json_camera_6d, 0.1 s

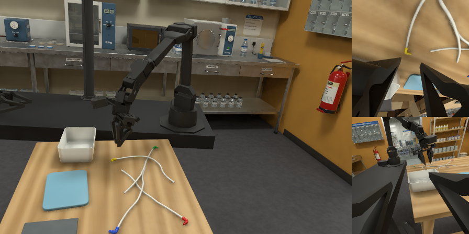R -519 -44 927, 96 15 22, 18 27 -95, 66. L -197 83 908, -26 96 12, 43 23 -87, 35. Camera 1332, 10 -92 -38
{"right": {"position": [-0.519, -0.044, 0.927], "rotation": [0.197, -0.952, -0.232, 0.175, 0.267, -0.947], "gripper": 0.066}, "left": {"position": [-0.197, 0.083, 0.908], "rotation": [0.864, 0.170, 0.474, 0.434, 0.225, -0.872], "gripper": 0.035}}

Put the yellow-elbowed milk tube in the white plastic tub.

{"right": {"position": [-0.519, -0.044, 0.927], "rotation": [0.198, -0.952, -0.233, 0.175, 0.268, -0.947], "gripper": 0.066}, "left": {"position": [-0.203, 0.093, 0.911], "rotation": [0.854, 0.168, 0.493, 0.452, 0.231, -0.862], "gripper": 0.035}}
